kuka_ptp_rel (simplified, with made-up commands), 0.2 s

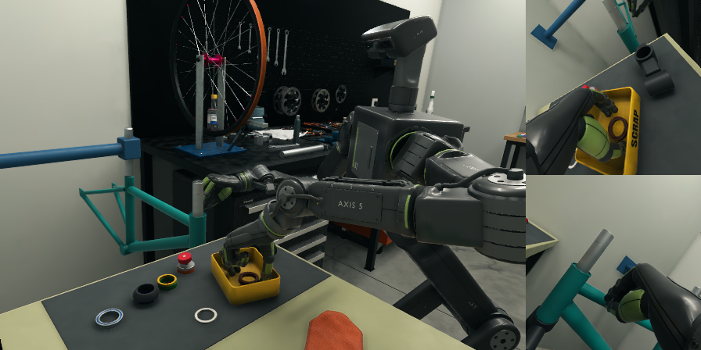R joints 14 31 -28 117 -164 29 -160, 525 -92 18, 63 36 -69, 61 33 72, 0, tips 14 41 124, 21 51 126, 4 50 125, -12 51 122, -28 53 109. L joints 117 82 -127 129 76 -43 17, 390 265 18, 0 0 -100, -82 57 0, 52, tips 15 -14 124, 24 -80 125, 7 -81 125, -10 -40 62, -21 -39 58. Torso joints 348. Base. Camera 414 896 414, -6 -96 -28, -100 4 6

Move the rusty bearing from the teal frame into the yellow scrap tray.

L: GRIP(46.3)
L: SET_thumb({thumb_x 0.0, thumb_y -8.0, thumb_z -0.7})
L: SET_index({index_x 0.0, index_y 4.6, index_z 0.4})
L: SET_middle({middle_x -0.2, middle_y 3.7, middle_z 0.2})
L: SET_ring({ring_x 0.1, ring_y 0.1, ring_z 3.0})
L: SET_little({little_x 0.0, little_y 0.2, little_z 1.2})
